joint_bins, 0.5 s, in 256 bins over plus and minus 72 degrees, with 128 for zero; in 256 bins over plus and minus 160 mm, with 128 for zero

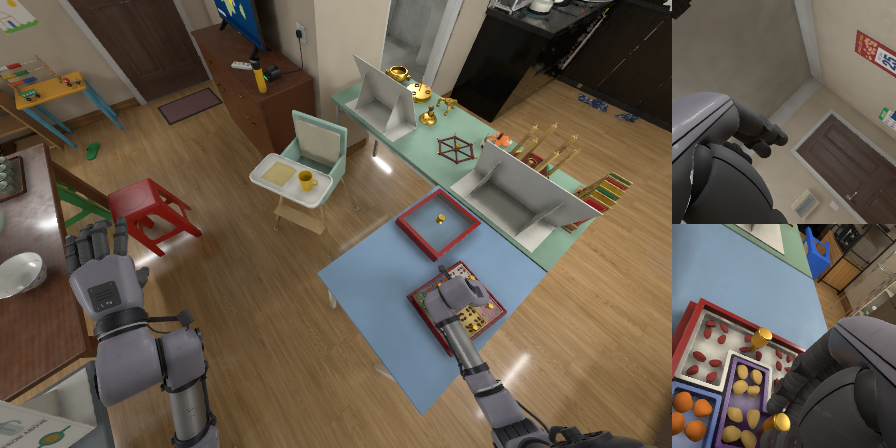R joints -19 18 102 -22 -89 97, 279 -482 52, -3 -4 -100, -2 -100 5, 10, tips 15 33 124, 21 58 125, 5 57 126, -12 43 56, -28 40 51. L joints -8 11 137 -27 -37 19, 482 344 449, 82 33 -46, -51 6 -86, 96, tips 15 12 123, 26 -105 124, 5 -106 125, -16 -106 122, -40 -102 103. Torso joints 549. Base. Camera 223 -15 863, 47 -11 -88, -23 -97 0

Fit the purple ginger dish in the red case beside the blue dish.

136 134 137 135 115 120 78 128 119 128 129 138 128 128 139 128 128 127 132 128 127 132 128 128 128 128 128 128 255 128 128 128 128 128 128 128 128 128 128 128 128 128 128 128 128 128 128 128
